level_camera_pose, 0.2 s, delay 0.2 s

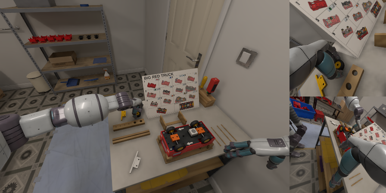R 458 546 202, 0 100 0, -93 0 36, 119, tips 18 -19 150, 31 140 150, 6 144 153. L -53 641 558, 3 100 3, -33 4 -94, 46, tips 22 -22 153, 34 -88 155, 9 -89 155. Base. Camera 664, 0 66 76, 100 0 0
R615636301500600500407500536119t500500500i500500500m500500500 L487660389503600503467504406046t500500500i500500500m500500500 B500500500

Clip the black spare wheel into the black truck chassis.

Rt500500501i500502500 L487660389503600503467504406028t501479496i499508498m500510497
